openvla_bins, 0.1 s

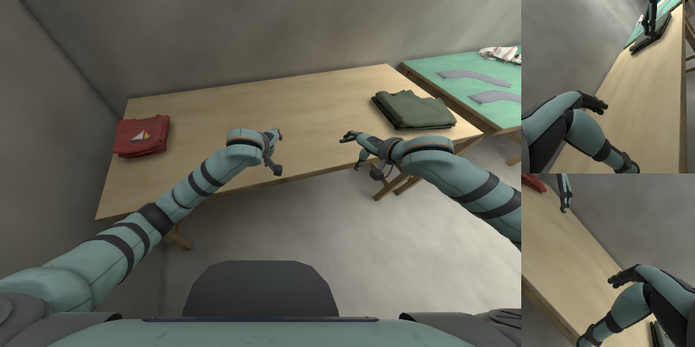R 280 -62 544, -8 32 95, -30 -91 28, 81, tips 13 -10 103, 18 88 105, 4 90 105. L 39 -73 551, 12 33 94, -42 87 -25, 81, tips 13 10 103, 18 -90 104, 4 -90 106. Base. Head 0 50. Camera 579, 0 -56 -83

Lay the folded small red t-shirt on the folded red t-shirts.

done
